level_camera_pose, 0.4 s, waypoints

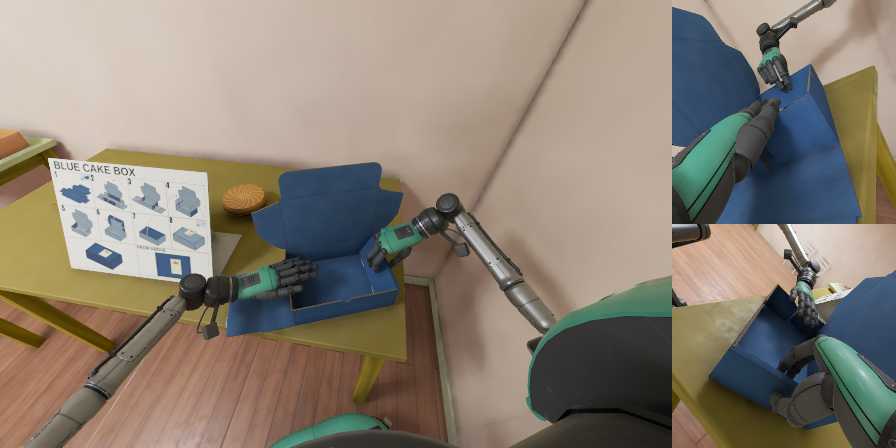R 135 536 382, -20 98 -3, -96 -20 -19, 21, tips 15 31 123, 23 67 125, 6 68 124, -10 40 63, -22 40 57. L -111 585 315, 51 85 10, -77 51 -40, 28, tips 49 -106 74, 27 -144 97, 4 -153 102, -18 -145 97, -40 -124 84. Base. Head -18 42. Camera 592, 1 70 71, 100 -2 0
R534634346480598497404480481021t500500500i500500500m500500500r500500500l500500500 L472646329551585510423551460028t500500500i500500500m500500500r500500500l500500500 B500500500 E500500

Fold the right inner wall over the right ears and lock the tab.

R534635345481598497404481481001t501511497i499491498m500494499r500501498l501500498 L472650328550586507423549459030t500501502i500501501l499506506
